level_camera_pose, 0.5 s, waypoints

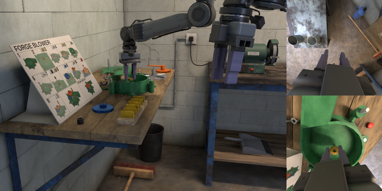R -66 308 1340, 0 100 1, 95 0 31, 28. L 187 145 635, -11 99 -5, -38 0 92, 39. Base. Camera 1217, 0 29 96, 100 0 0
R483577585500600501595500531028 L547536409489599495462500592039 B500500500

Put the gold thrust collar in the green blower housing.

R483579585500600501595500532000
